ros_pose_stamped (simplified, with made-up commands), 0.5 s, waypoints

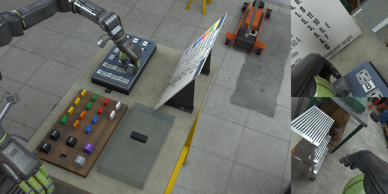R 598 -272 282, 0 0 -100, 100 0 0, 96, tips 15 -12 123, 21 106 124, 4 106 125, -13 107 122, -28 104 102. L 518 423 50, -1 0 -100, -100 -8 1, 12, tips 14 -28 124, 15 -66 126, 7 -45 62, -10 -43 56, -22 -41 51. Camera 1019 -614 1138, -26 63 -73, 89 45 7
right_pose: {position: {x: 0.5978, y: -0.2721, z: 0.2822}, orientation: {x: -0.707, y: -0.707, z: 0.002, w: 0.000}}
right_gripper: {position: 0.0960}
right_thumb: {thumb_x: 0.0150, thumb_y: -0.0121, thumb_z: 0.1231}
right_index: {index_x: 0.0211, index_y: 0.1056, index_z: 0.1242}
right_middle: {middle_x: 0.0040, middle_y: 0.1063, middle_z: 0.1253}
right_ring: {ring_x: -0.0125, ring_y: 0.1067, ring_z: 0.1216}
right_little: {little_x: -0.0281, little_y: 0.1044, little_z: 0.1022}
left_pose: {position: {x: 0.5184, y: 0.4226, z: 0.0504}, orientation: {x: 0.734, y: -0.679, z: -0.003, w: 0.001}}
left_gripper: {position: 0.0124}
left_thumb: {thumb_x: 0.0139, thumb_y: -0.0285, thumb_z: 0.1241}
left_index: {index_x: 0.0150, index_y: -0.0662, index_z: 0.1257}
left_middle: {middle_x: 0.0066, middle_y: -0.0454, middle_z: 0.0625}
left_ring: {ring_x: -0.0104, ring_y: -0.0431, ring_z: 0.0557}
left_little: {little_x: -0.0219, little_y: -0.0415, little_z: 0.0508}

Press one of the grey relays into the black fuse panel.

right_pose: {position: {x: 0.5975, y: -0.2722, z: 0.2824}, orientation: {x: -0.707, y: -0.707, z: 0.001, w: 0.001}}
left_pose: {position: {x: 0.5119, y: 0.3927, z: 0.0819}, orientation: {x: 0.734, y: -0.680, z: -0.004, w: 0.001}}
left_gripper: {position: 0.0221}
left_thumb: {thumb_x: 0.0148, thumb_y: -0.0206, thumb_z: 0.1241}
left_index: {index_x: 0.0149, index_y: -0.0731, index_z: 0.1257}
left_middle: {middle_x: 0.0066, middle_y: -0.0437, middle_z: 0.0705}
left_ring: {ring_x: -0.0104, ring_y: -0.0414, ring_z: 0.0611}
left_little: {little_x: -0.0214, little_y: -0.0399, little_z: 0.0555}
